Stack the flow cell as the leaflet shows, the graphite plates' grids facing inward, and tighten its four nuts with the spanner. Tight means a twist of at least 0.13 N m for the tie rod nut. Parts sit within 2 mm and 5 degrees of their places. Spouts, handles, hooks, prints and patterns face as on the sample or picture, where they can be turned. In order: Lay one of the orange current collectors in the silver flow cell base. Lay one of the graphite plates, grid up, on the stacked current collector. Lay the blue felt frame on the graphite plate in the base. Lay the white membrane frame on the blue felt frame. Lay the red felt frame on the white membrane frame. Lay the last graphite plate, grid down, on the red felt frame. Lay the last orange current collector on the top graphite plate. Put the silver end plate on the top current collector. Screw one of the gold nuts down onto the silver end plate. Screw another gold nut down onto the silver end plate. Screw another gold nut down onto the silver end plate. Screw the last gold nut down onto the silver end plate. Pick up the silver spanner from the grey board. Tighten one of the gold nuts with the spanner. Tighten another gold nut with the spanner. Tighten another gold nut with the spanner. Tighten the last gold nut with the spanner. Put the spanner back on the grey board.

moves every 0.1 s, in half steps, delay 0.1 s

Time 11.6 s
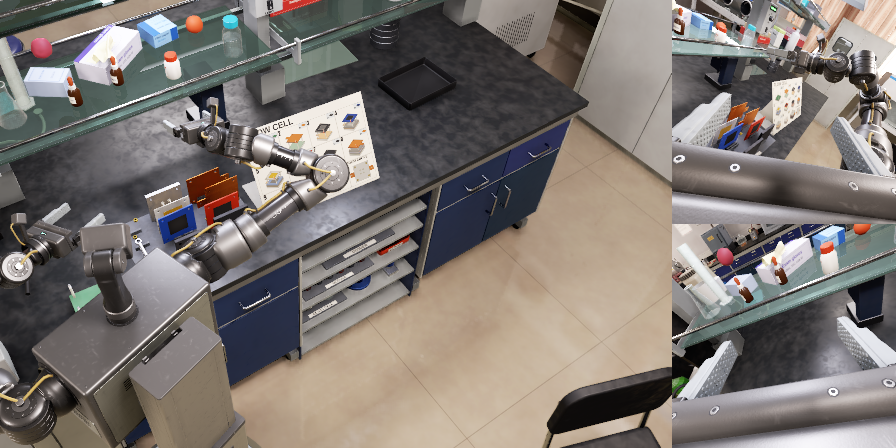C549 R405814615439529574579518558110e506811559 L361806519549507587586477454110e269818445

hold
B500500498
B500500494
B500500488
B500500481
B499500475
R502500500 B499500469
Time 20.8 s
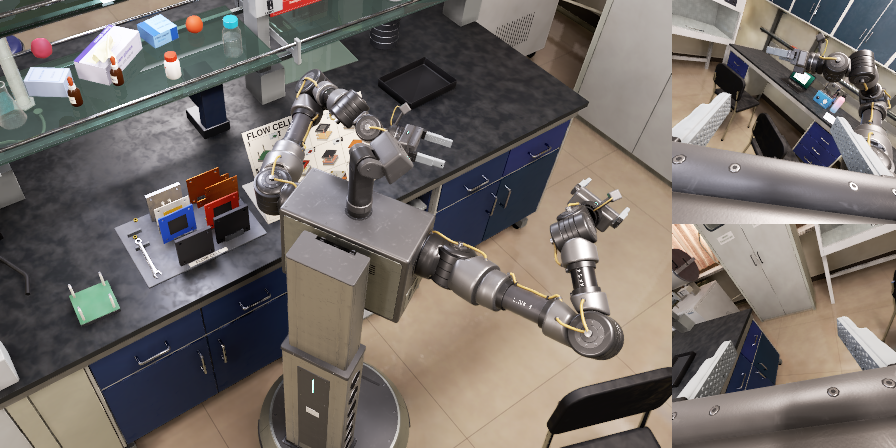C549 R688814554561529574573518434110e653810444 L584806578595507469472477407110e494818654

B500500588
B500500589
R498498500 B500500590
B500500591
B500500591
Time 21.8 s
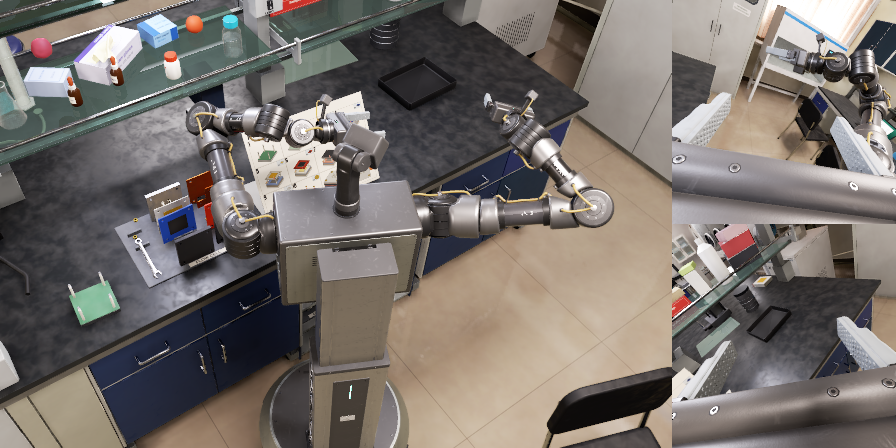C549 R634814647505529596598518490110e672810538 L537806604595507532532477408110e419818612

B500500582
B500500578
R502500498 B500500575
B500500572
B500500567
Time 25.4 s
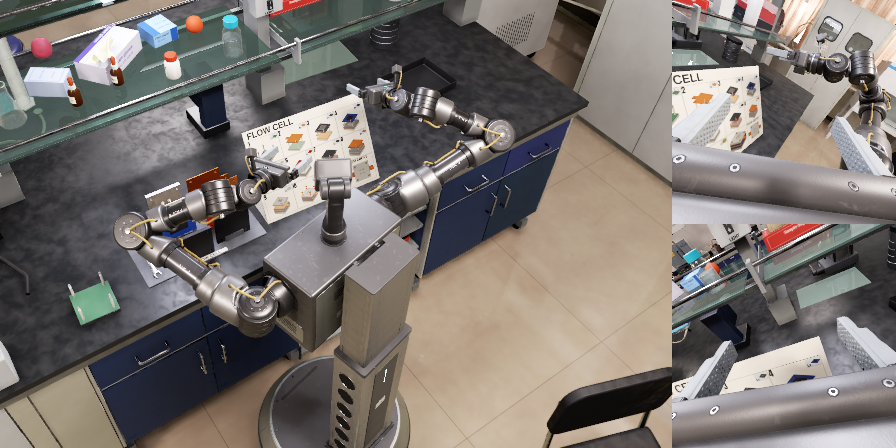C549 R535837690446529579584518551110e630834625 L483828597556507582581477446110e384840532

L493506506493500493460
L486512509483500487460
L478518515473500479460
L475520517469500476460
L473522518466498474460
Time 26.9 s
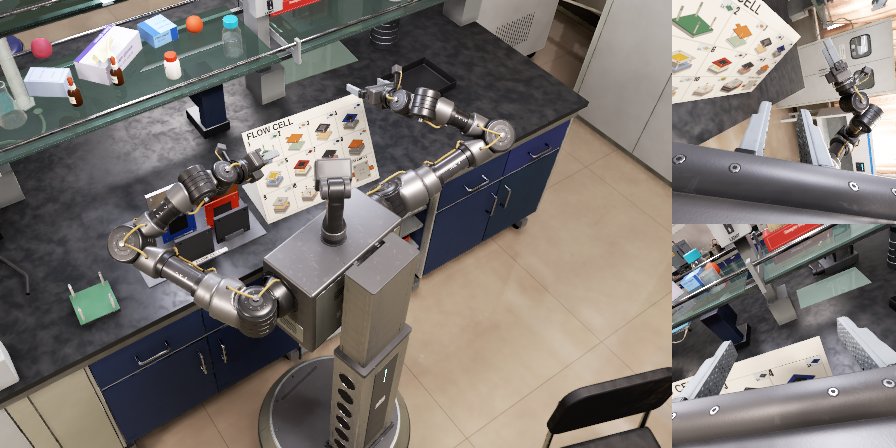C549 R535837690446529579584518551110e630834625 L467842608560532574556417490029e380848527

L469526517465488478500
L469526517465488478500
L469526517463488479500
L467526517463486481500
L467526517465486480500
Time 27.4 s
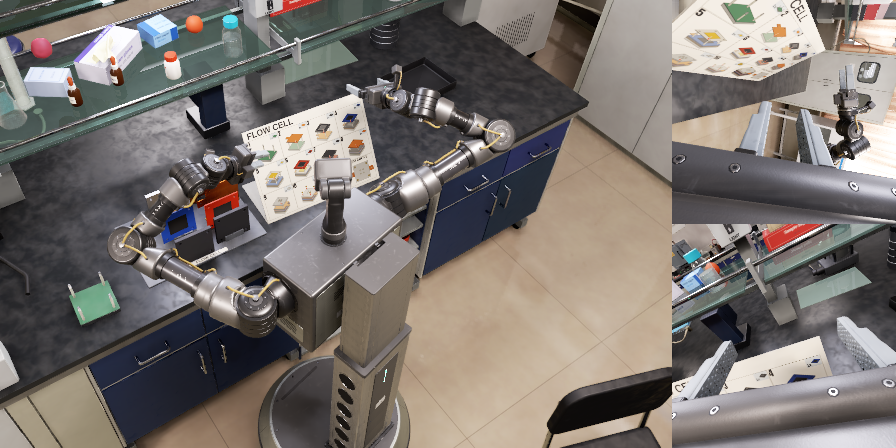C549 R535837690446529579584518551110e630834625 L459848612560542568538410521029e379849527

L467526517465484480500
L466528515466484482500
L464528515466484482500
L464528515466484482500
L464528515464482483500
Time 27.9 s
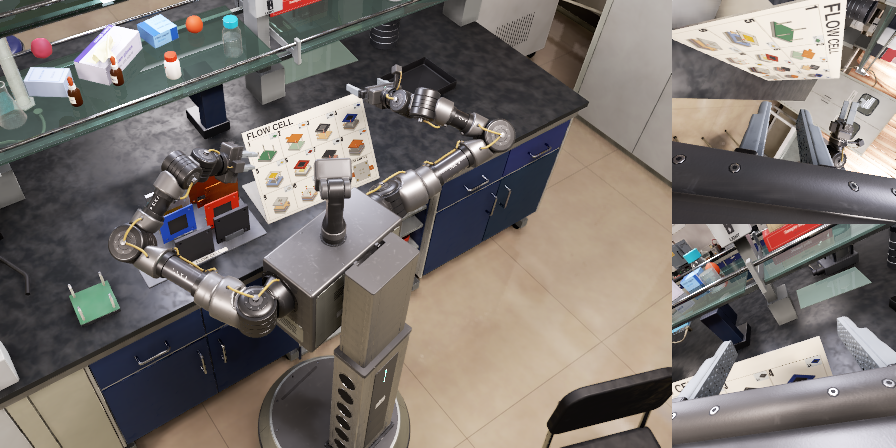C549 R535837690446529579584518551110e630834625 L451855616559551562520416551029e380849528

L462530516464480485500
L462530514466480484500
L460532514466480484500
L460532514466478484500
L458534515465478487500
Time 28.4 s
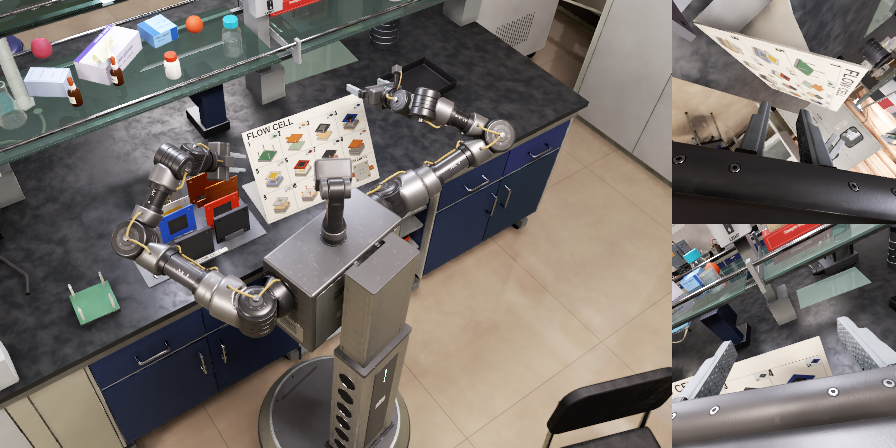C549 R535837690446529579584518551110e630834625 L442862620558560555499433574029e381848530

L458534515465478487500e507470505
L456534515465478489500
L454534513467476488500
L452538514467474488500e513474512
L449540512467474488500
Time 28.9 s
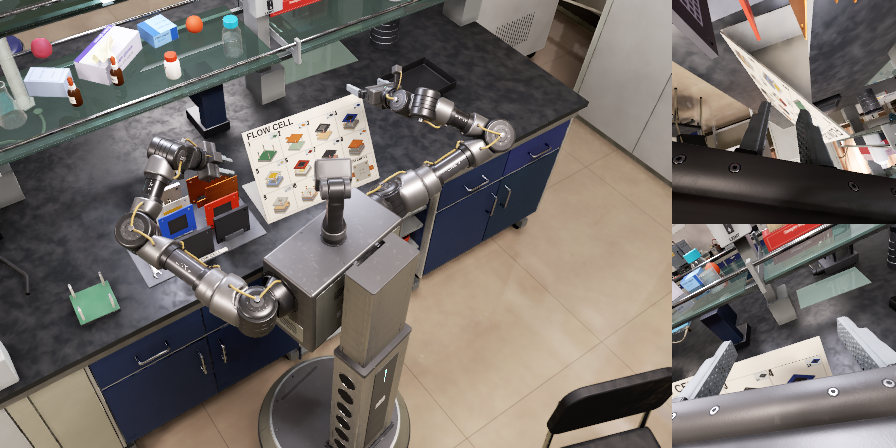C549 R535837690446529579584518551110e630834625 L432870623556568547477459588029e384843533

L447540513467474490500e518472519
L445542511467474490500e521478524
L446544513468474492500e526478529
L446552513470474494500e529484535
L454556515473478495500e529494535
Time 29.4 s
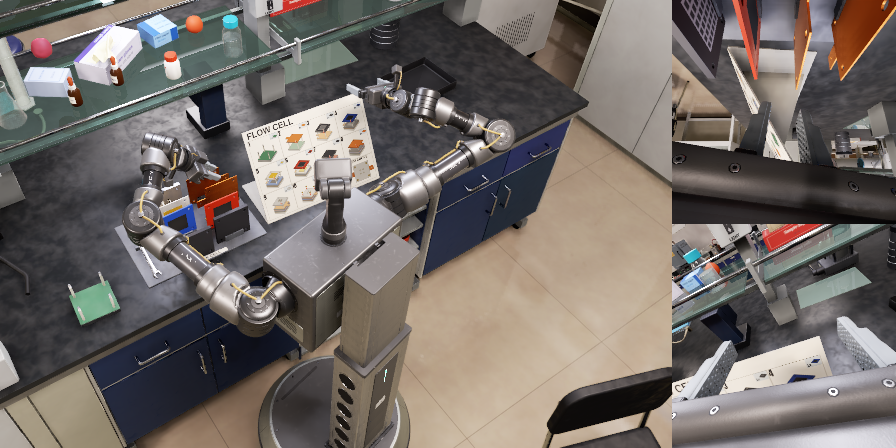C549 R535837690446529579584518551110e630834626 L419881626553575538455487588029e388837538

L476552515483484497500
L501542514491492498500
L510526508
hold
hold
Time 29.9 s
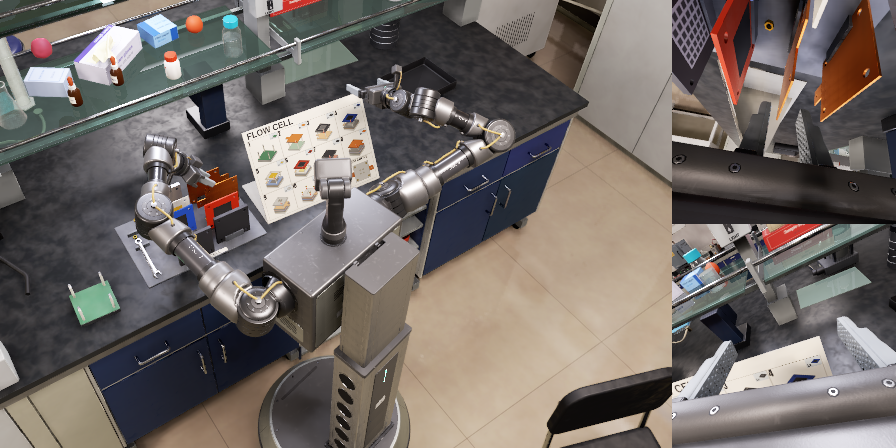C549 R535837690446529579584518551110e630834625 L414892630552578534445500583029e393839544

hold
hold
L507514505
L516526511
L523534514
L521532514
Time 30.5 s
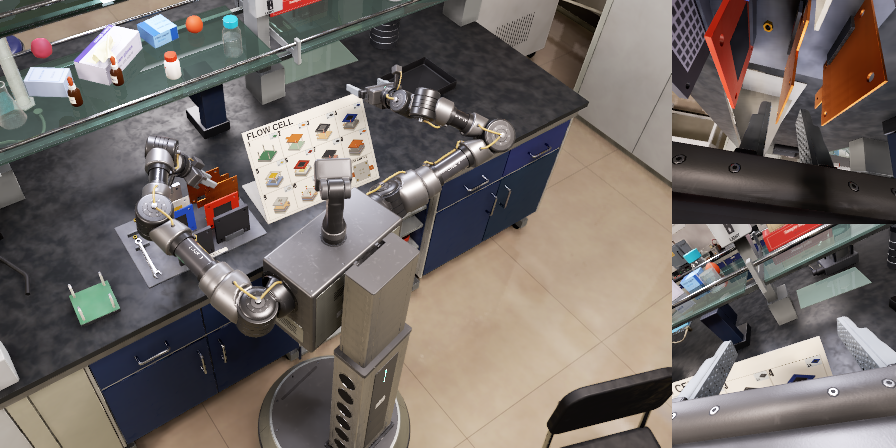C549 R535837690446529579584518551110e630834626 L415894630552579534445500583029e393841545

L519532513
L516526511
L509514506
hold
L500500500
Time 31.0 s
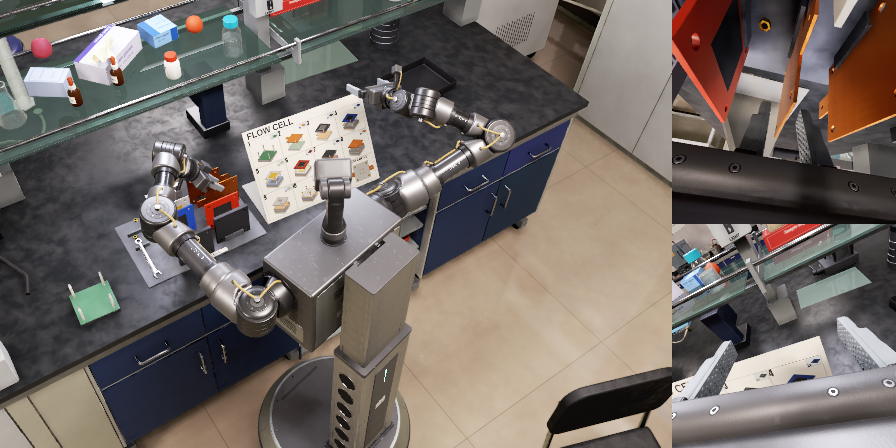C549 R535837690446529579584518551110e630834626 L420901633552579534445500583029e394845547

L500500500500500500471
hold
hold
hold
hold
hold
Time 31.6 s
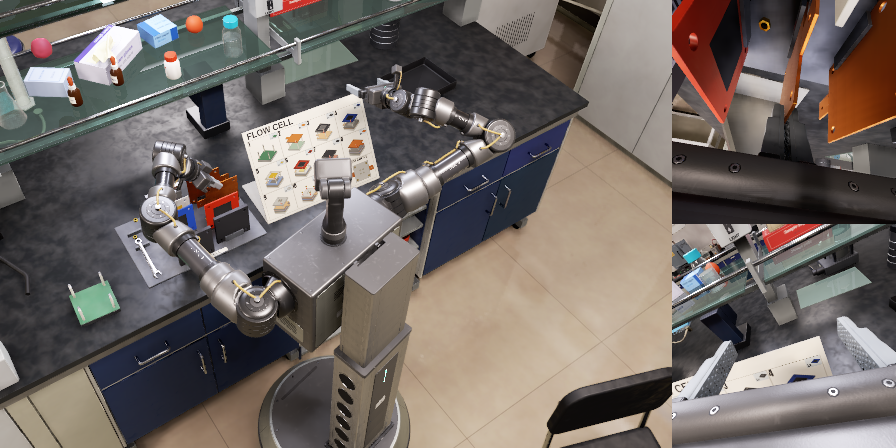C549 R535837690446529579584518551110e630834626 L420901633552579534445500583002e394845547

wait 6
L500498498
hold
hold
L498478498
L500456498
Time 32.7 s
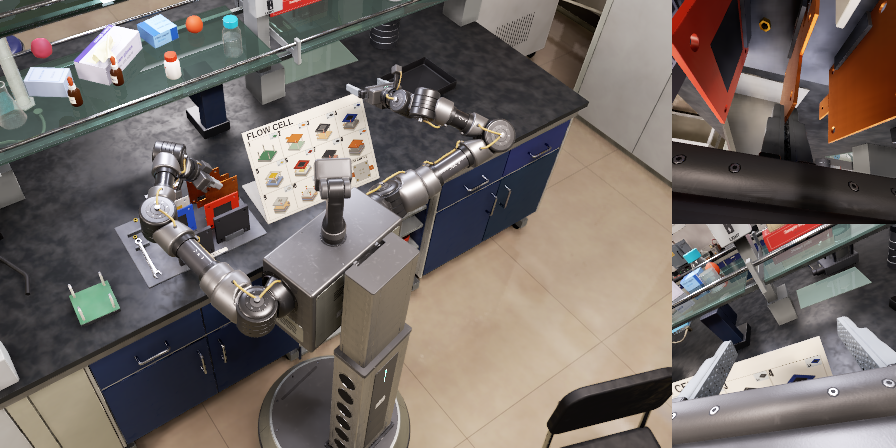C549 R535837690446529579584518551110e630834626 L420901633552579534445500583002e394845547

L500424500
L500404500
L500384500
L497380495502500502500e525414491
L475396477513502504500e484432452
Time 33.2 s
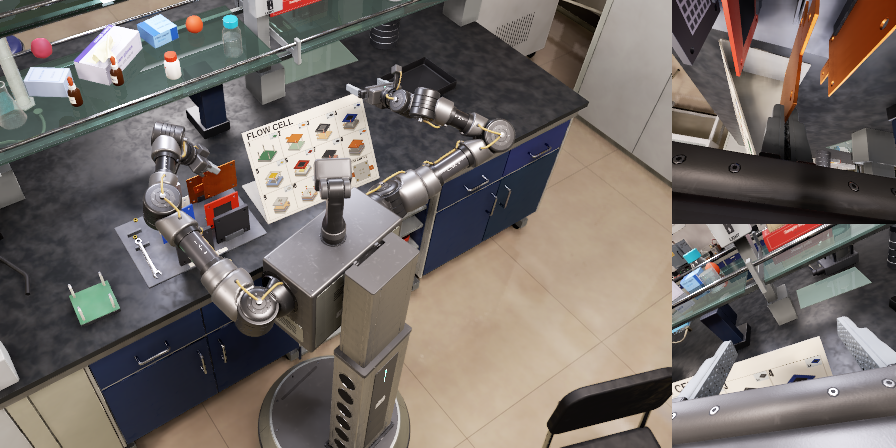C549 R535837690446529579584518551110e630834626 L419881633552579534445500583002e398834548

L447422451524504505500
L425456430534504505500
L412476418540506506500
L413496412541506510500
L417506413539506512500
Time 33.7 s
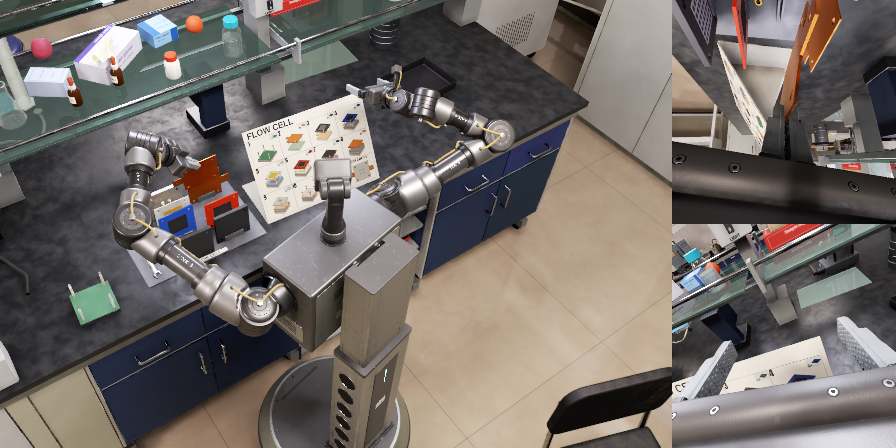C549 R534837690446529579584518551110e630834626 L405867620549572550448477582002e384828527

L423512413540504514500
L423514412540504514500
L422518408538502515500
L424520407538502515500
L426524407538502517500
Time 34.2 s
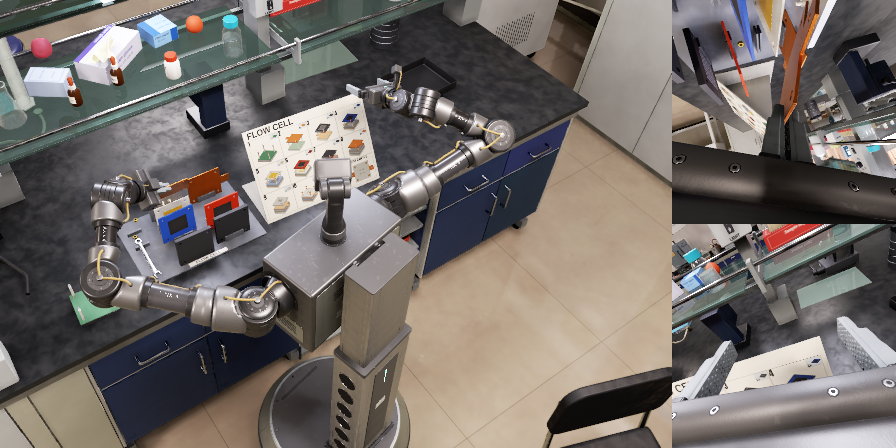C549 R535837690446529579584518551110e630834625 L386871598542558570455446571002e370844492

L430524406537500519500
L432530406535498520500
L434532403535498520500
L435536403535498520500
L437534402535496522500
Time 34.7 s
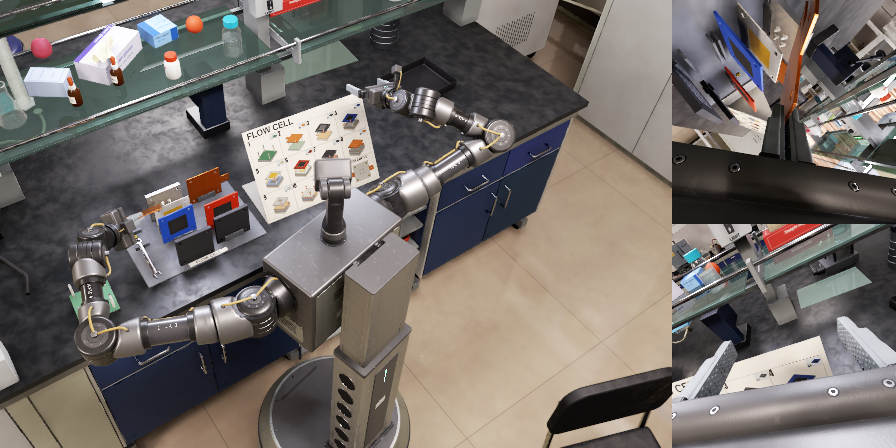C549 R535837690446529579584518551110e630834626 L369878575534540585466421551002e371858460

L439536402533494522500
L441534402531492522500
L443534399531492522500
L445534399531492522500
L447536399529492523500
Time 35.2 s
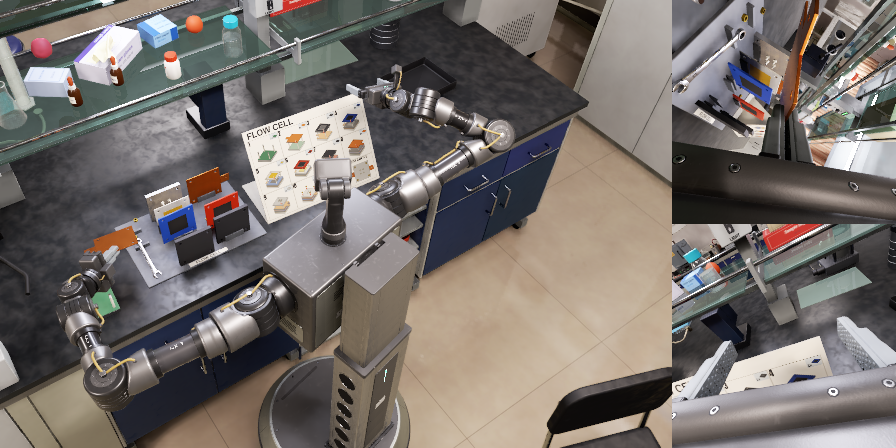C549 R535837690446529579584518551110e630834626 L354887551523521595480405526002e381865436

L447538399527490523500
L450540402527488521500
L455544407526488519500
L470548431519492514500
L483550456512496510500
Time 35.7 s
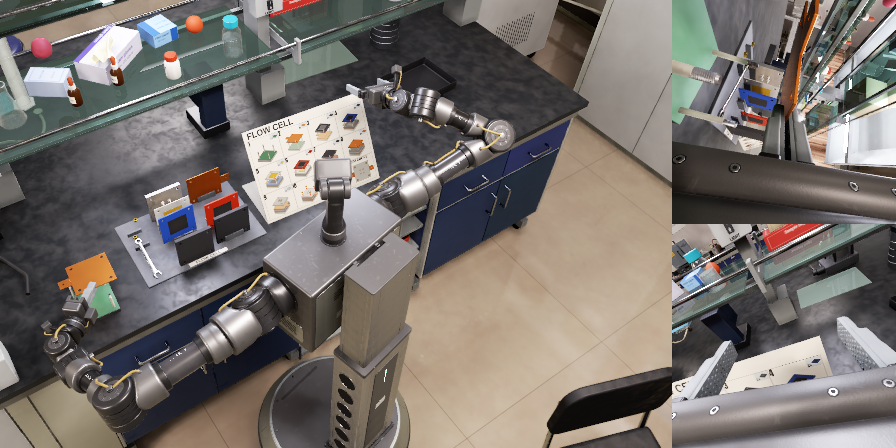C549 R535837689446529579584518551110e630834626 L342897527512503599497400504002e389867425

L493544485
L498534498e489518518
L500516502e492506512
hold
hold
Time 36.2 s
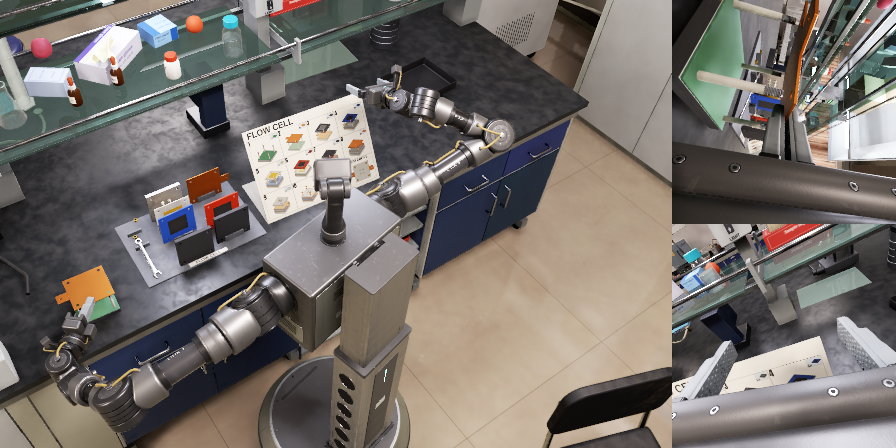C549 R535837690446529579584518551110e630834626 L340906523511501599499400501002e388872427

L500496502502500502500
L500498502
hold
hold
hold
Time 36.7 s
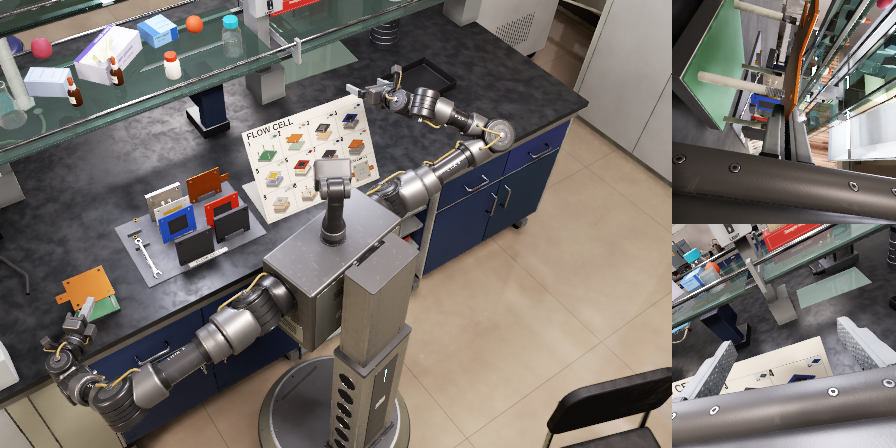C549 R535837690446529579584518551110e630834626 L341906523511500599500400500002e388872427

hold
L502494500
hold
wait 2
L502502500502500502500
L500506498504502501500
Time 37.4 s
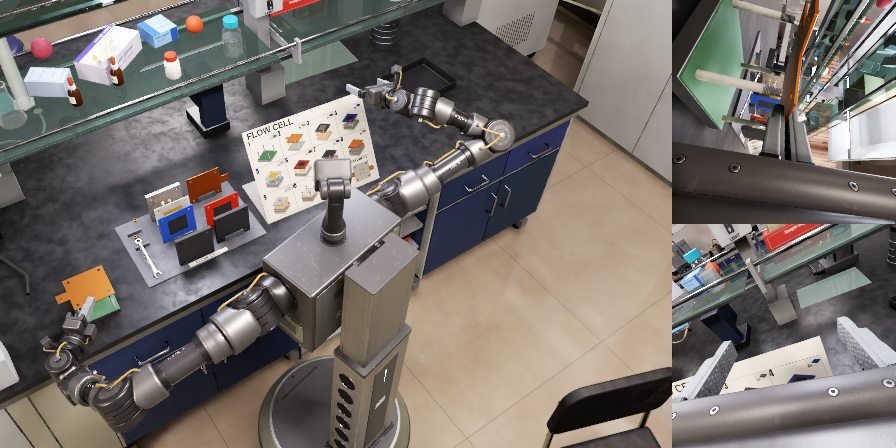C549 R535837690446529579584518551110e630834626 L341906523511500599500400500002e388872427

L500512498
L500512500
L502512502
L502512502
L502512500
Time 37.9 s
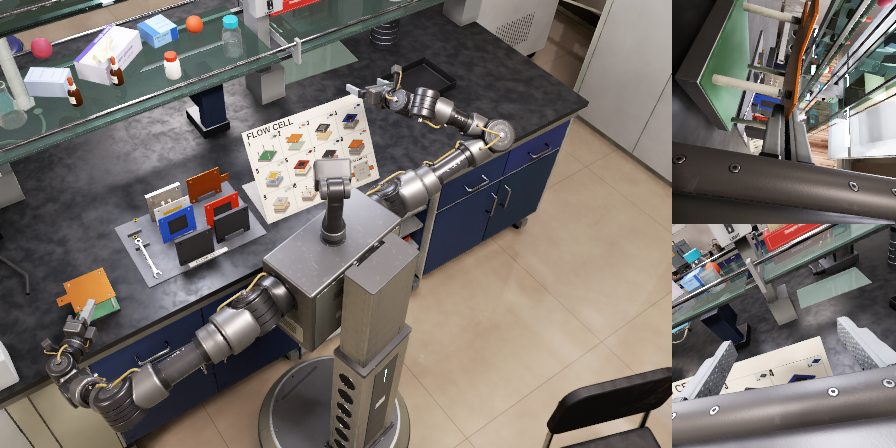C549 R535837690446529579584518551110e630834626 L341909523512499599500400499002e387874428

L500512500
L500512500
L500510500
L502506500
hold
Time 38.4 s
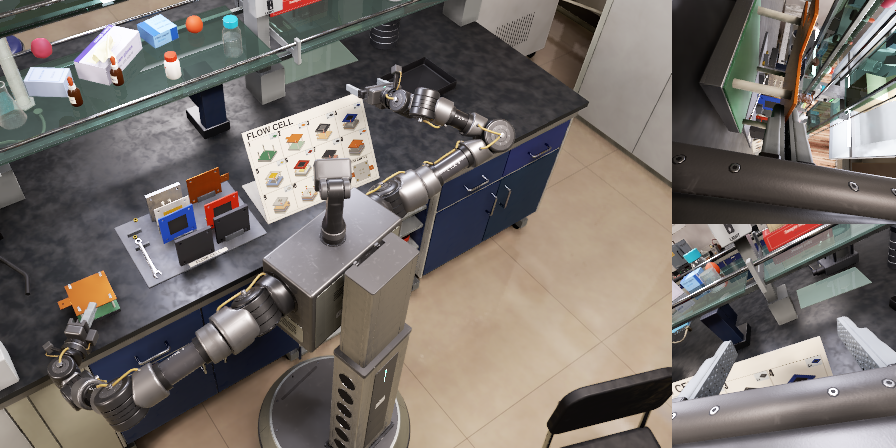C549 R535837690446529579584518551110e630834626 L340912523512499599500400499002e387876430

hold
hold
L500496502496500499510
L500496502493500497508
L500494500491500496500
L502498500491500494500
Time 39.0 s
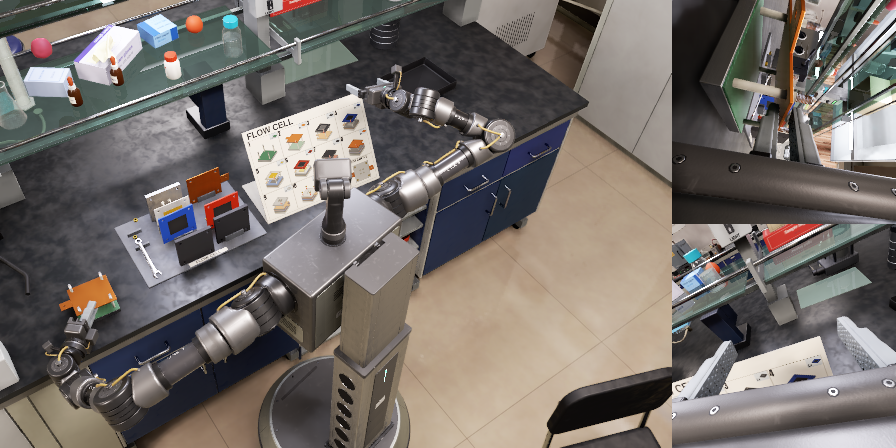C549 R535837690446529579584518551110e630834626 L340912523512502599499400503013e387875429

L502502498486500491500
L503508495479500488504
L505516493474500485500
L505520493470500484500
L503520495470500482500
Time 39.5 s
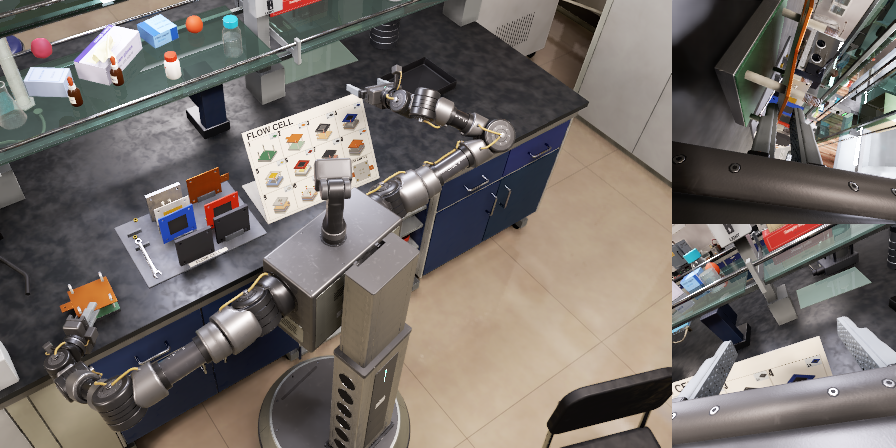C549 R535837690446529579584518551110e630834626 L341914522513517598489402518015e388870427

L503518495470500482500
L503518495472500483500
L503514495474500485500
L505512493482500489500
L506512491489500494500
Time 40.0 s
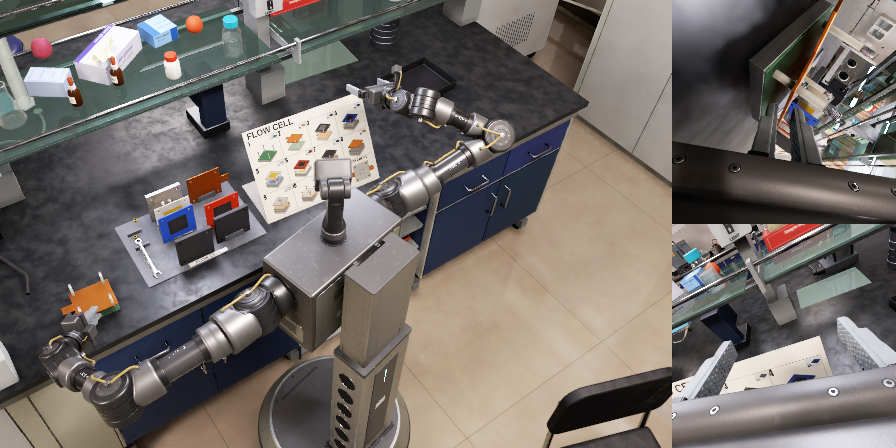C549 R535837690446529579584518551110e630834626 L342918521517537592475412540015e387865427

L508510488
L509508486
L513504481
L514502477
L509500482
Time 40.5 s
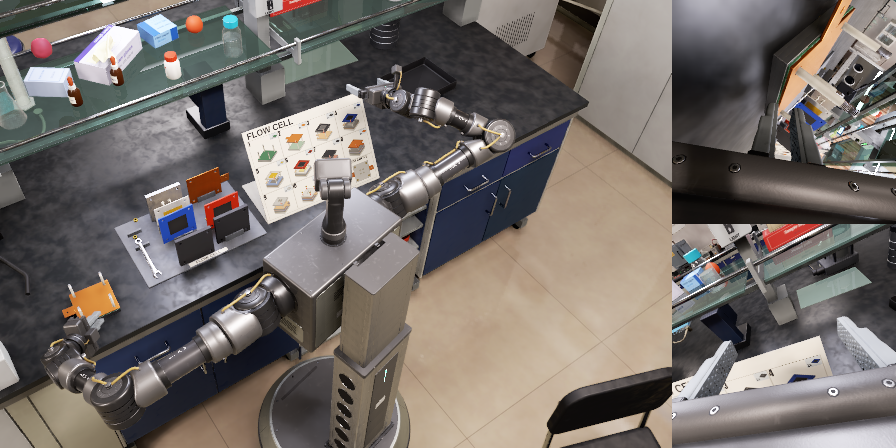C549 R535837690446529579584518551110e630834626 L344921518517539590474413543015e388865425

hold
hold
hold
hold
hold
L500502500
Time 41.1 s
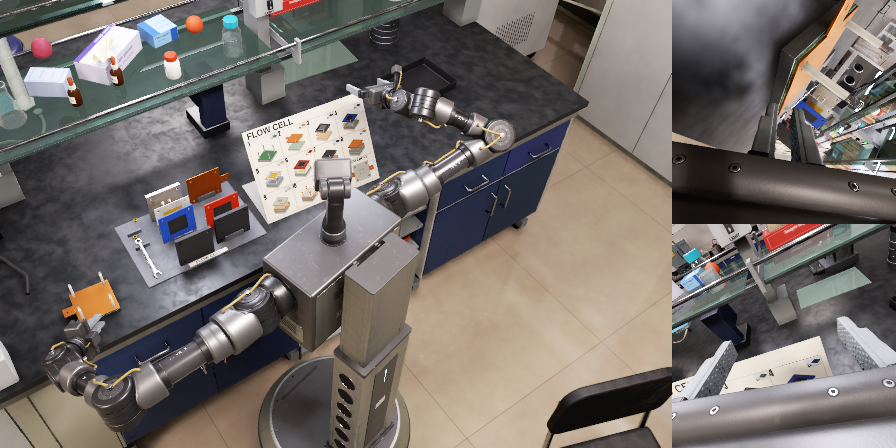C549 R535837690446529579584518551110e630834626 L345921516517539590474413543015e389864424

L500502500
hold
hold
L503480495
L509458494500502498523
L522436510493502493500
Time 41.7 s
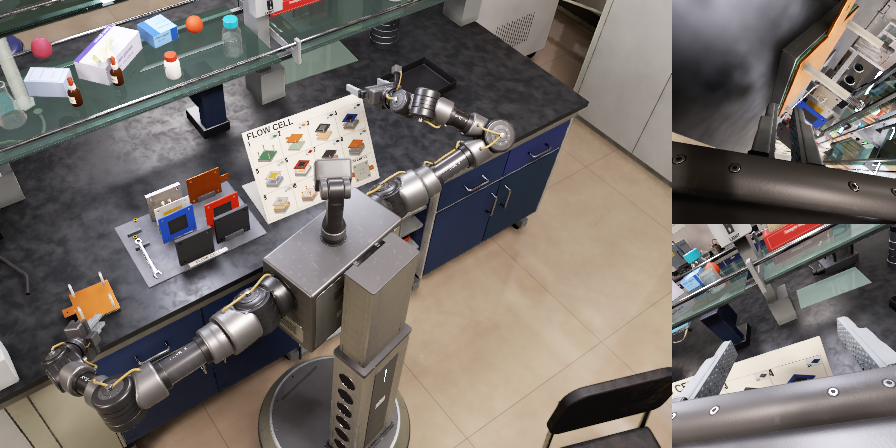C549 R535837690446529579584518551110e630834626 L345920516517539590474413543015e390864424

L539430531485504487500
L555436558476504480500
L564450573471506475500
L570464582466506474500
L570468582466504474500
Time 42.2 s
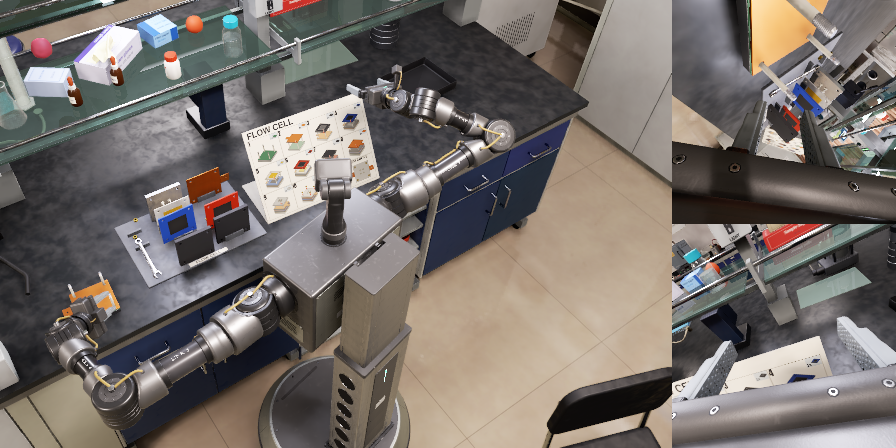C549 R535837689446529579584518551110e630834626 L355906525525549584466424555038e389860424

L570470582465502477500e450488573
L569470580465502477500
L569468580463502479500
L571470579463500479500
L569468580463500479500
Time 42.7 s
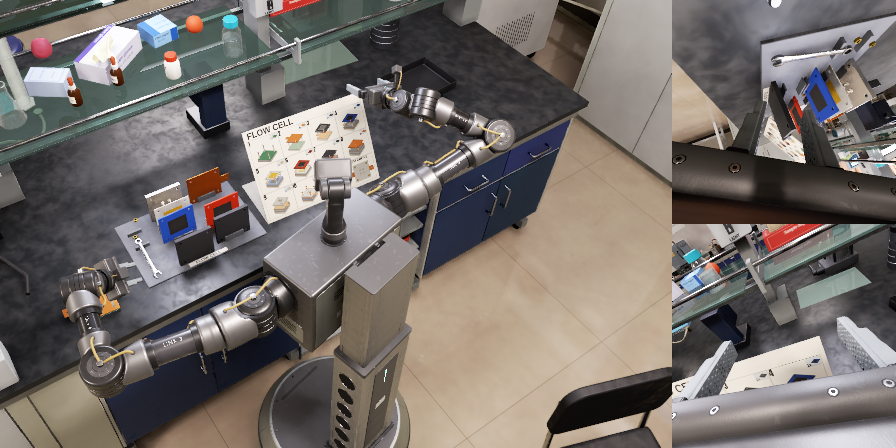C549 R535837689446529579584518551110e630834626 L371898544538565566454451574038e377858443

L569470578462498481500
L569468578462498481500e475448628
L569470578462498483500e487430625
L566476572465498487500e497428619
L562488567469498490500e503444606
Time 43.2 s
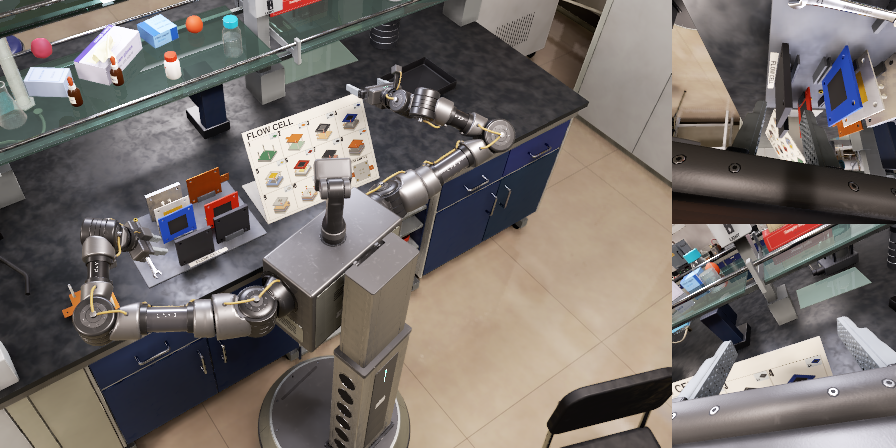C549 R535837690446529579584518551110e630834626 L388891563549575544448485584038e369848472

L548506547480498494500e506464572
L534520528
L516520509498500498500
hold
hold
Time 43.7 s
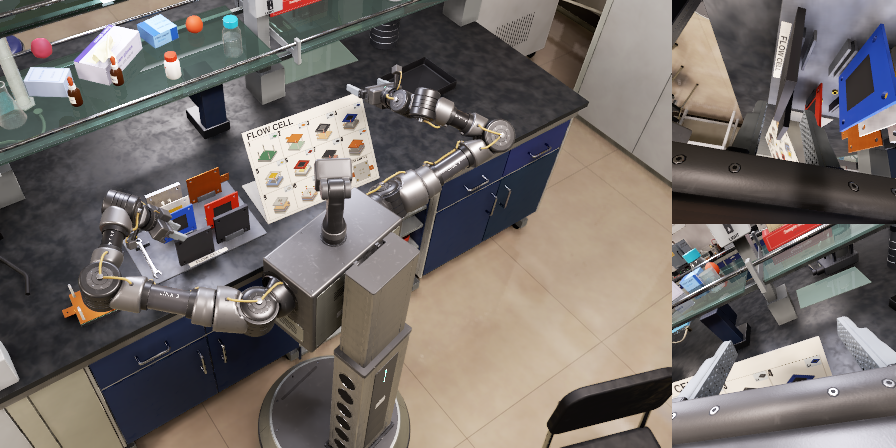C549 R535838690446529579584518551110e630834626 L399892574552579533446500584038e370840488

hold
hold
L509512506
L516526511500498500500
L521536514
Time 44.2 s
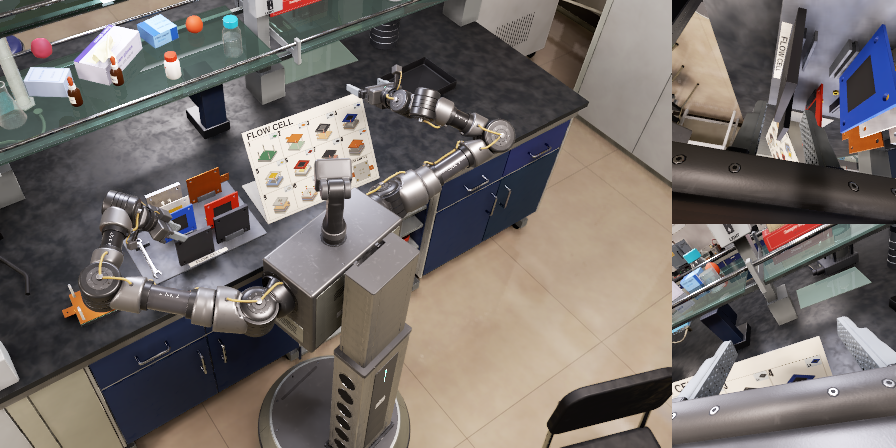C549 R535837690446529579584518551110e630834626 L399892574552579533446500584038e370841488

L521532514
L521530512
L518524511
L509516506
hold
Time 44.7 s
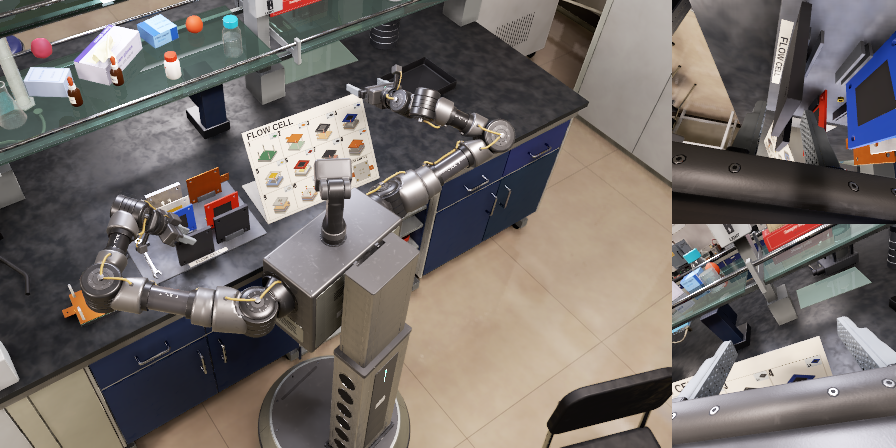C549 R535837690446529579584518551110e630834626 L404900578552579533446500584038e369846491

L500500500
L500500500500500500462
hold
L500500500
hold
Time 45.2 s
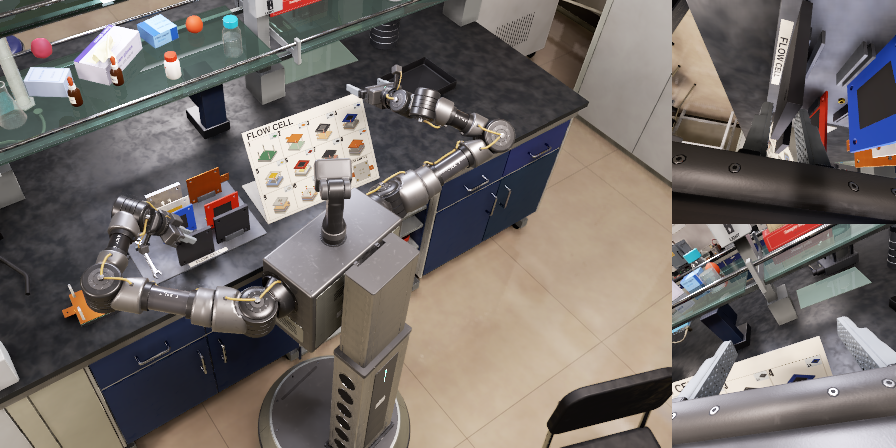C549 R535837690446529579584518551110e630834626 L405901578552579533446500584018e369847492

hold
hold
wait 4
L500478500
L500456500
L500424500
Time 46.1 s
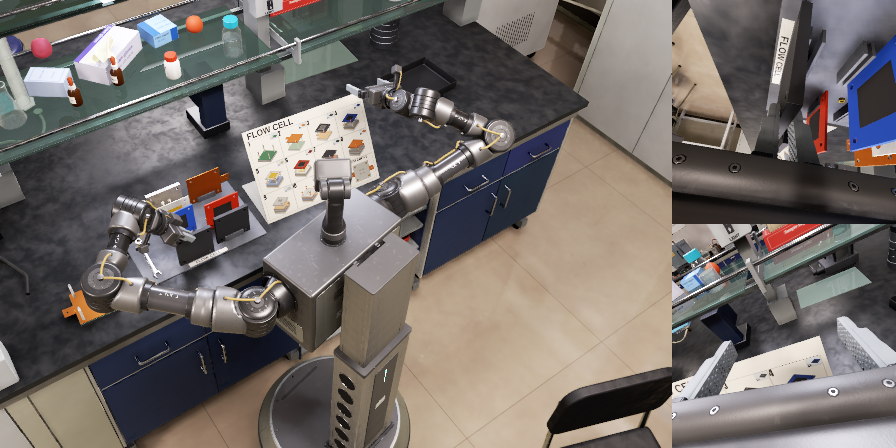C549 R535837690446529579584518551110e630834626 L405899578552579533446501584011e369846491

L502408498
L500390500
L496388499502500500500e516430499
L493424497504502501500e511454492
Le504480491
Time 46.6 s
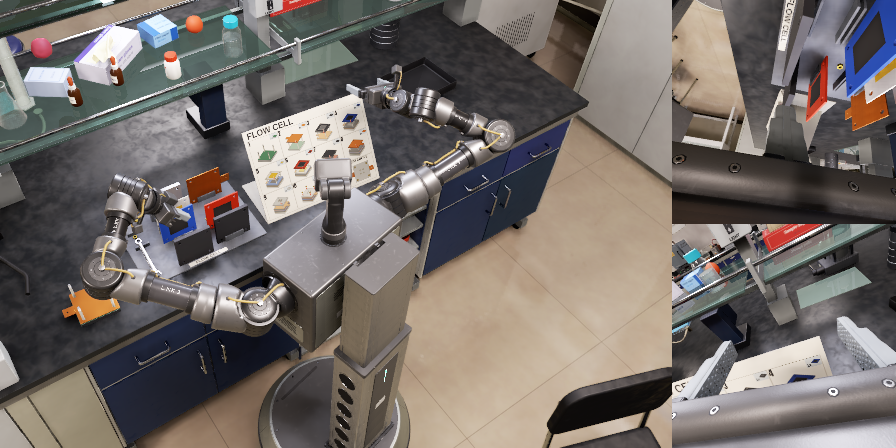C549 R535837690446529579584518551110e630834626 L404875578552578534446499584000e372834492

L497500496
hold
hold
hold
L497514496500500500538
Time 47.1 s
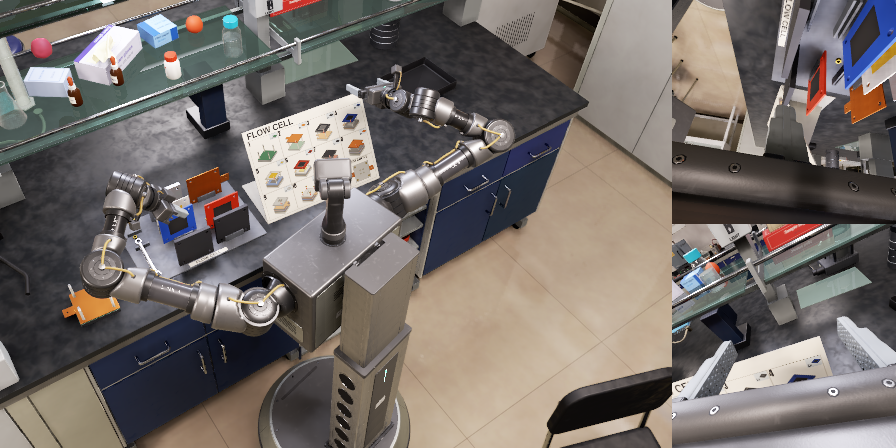C549 R535837690446529579584518551110e630834626 L404874577552578534446498584000e372831491

L491530494
L484548491498500498500
L484552491
L484556491
L486552491498500500500
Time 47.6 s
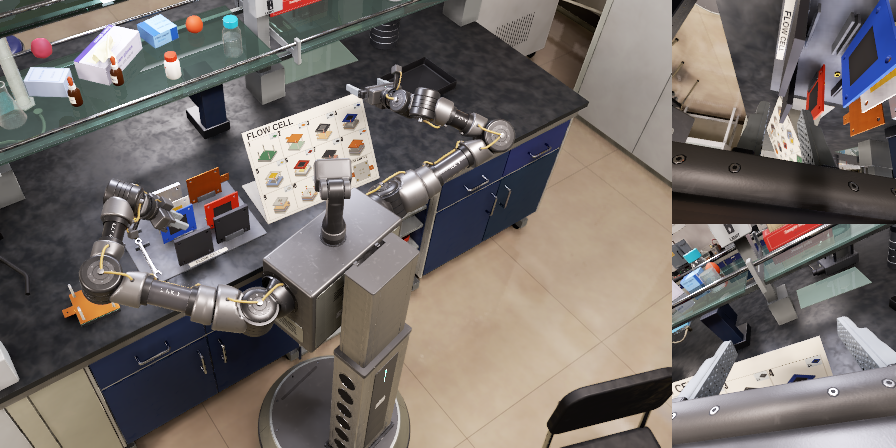C549 R535837690446529579584518551110e630834626 L401883576552578534446500584038e371835490

L486546491
L489536494498498500500
L493522497
L498508498
hold
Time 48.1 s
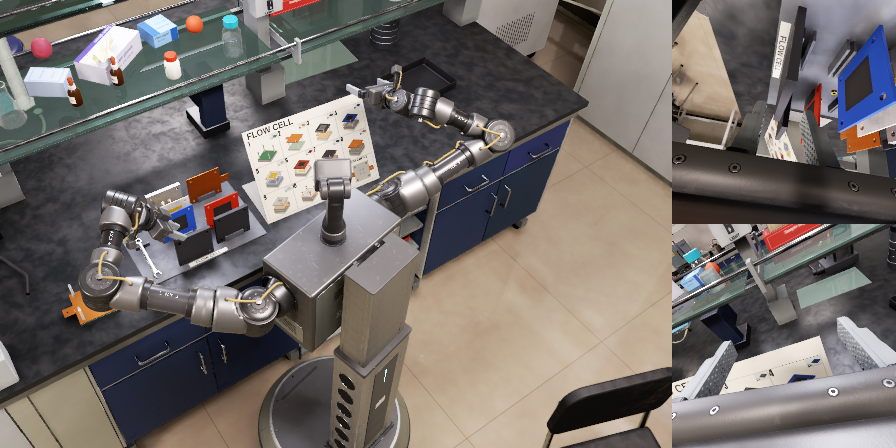C549 R535837690446529579584518551110e630834626 L398892574552579533446501584038e370841488

hold
hold
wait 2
L509512504
L518526511
L523536514
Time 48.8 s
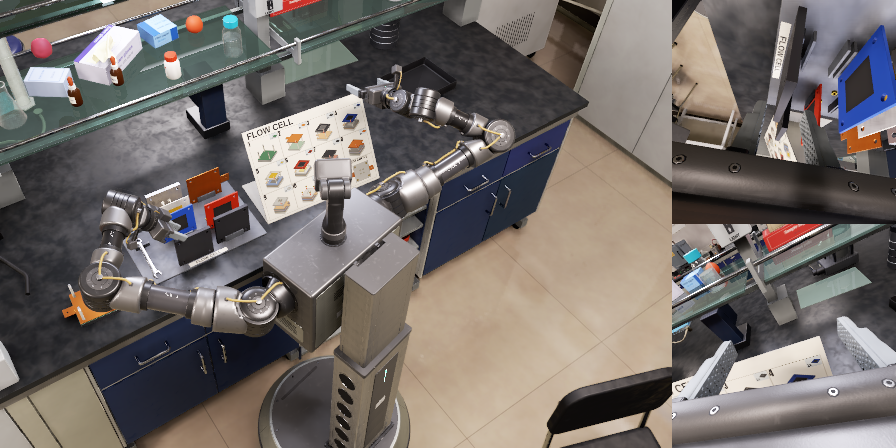C549 R535837690446529579584518551110e630834626 L399893575552579533446501584038e370841488

L521534514
L521530512
L518524509
L511516506
hold
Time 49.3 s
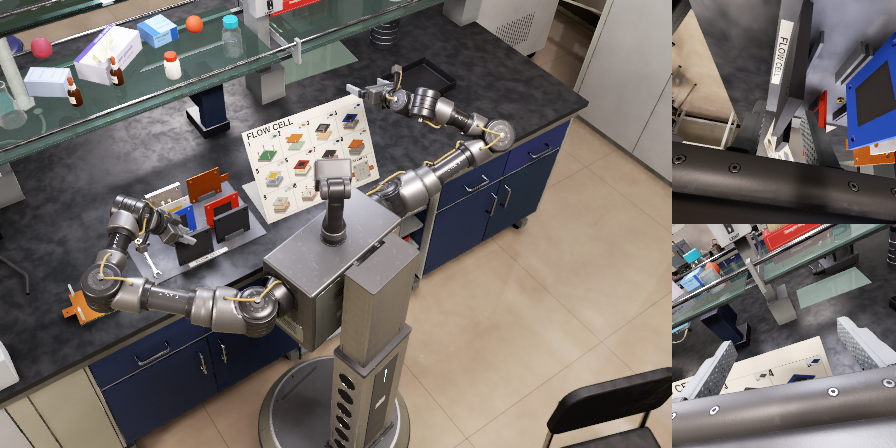C549 R535837690446529579584518551110e630834626 L404900578552579533446501584038e369846491

hold
L500500498500500500462
hold
hold
hold
hold
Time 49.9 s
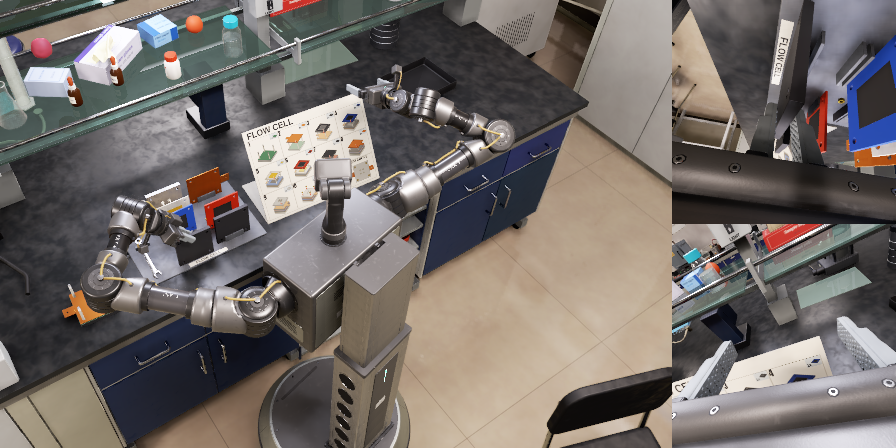C549 R535837690446529579584518551110e630834626 L405901578552579533446501584011e369847492

hold
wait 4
L500480500
L500456500e504470497
L500424502e505452495
L500404500
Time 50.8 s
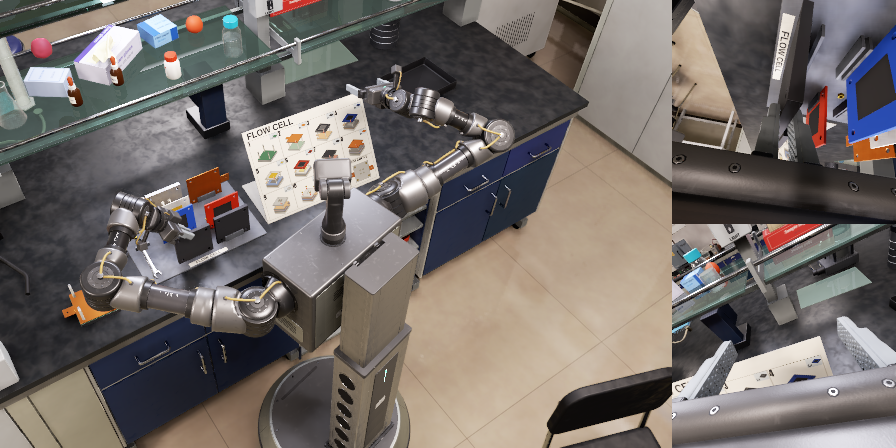C549 R534837690446529579584518551110e630834626 L404896578552579533446501584011e370845492

L500384500
L495386497502500500500
L479414488515502501500
L456456476526504505500
L438494466536506507500
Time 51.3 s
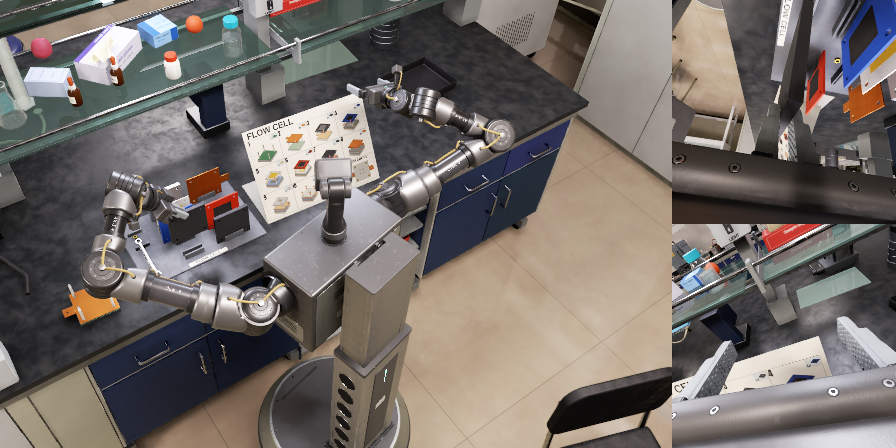C549 R535838690446529579584518551110e630834626 L402873577551578537446496584011e372831490

L430514459540506508500
L430526457541506510500
L432526459541504512500
L434526458542504514500e511544402
L436526456540502514500e515542405
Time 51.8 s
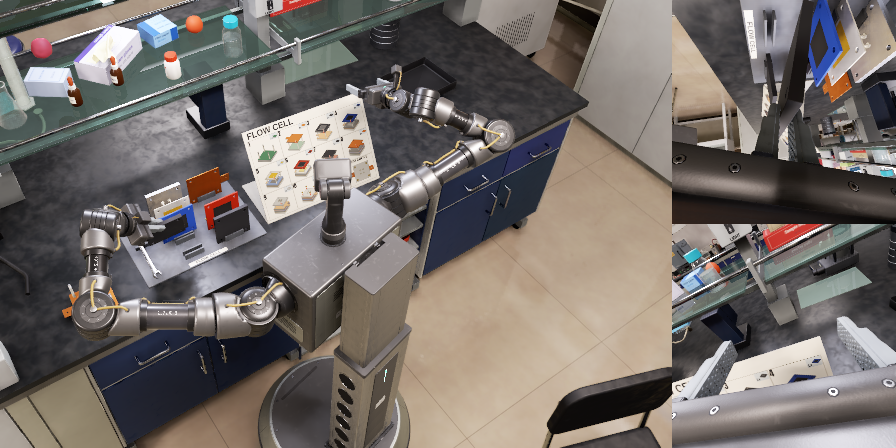C549 R535837690446529579584518551110e630834626 L386877567547566559452464580011e371842468

L438526453540502516500
L438524453538500519500
L439524451538500519500
L441524451538500519500
L443524448539498521500
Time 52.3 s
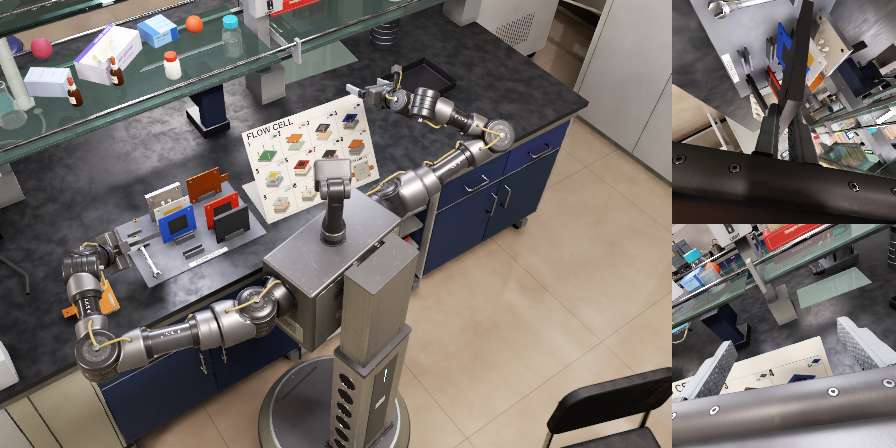C549 R535837690446529579584518551110e630834626 L371883556540550577461433563011e375852447

L443524448537496521500
L444522446537496523500
L446524446537496523500
L448524443535494523500
L450524443535492523500
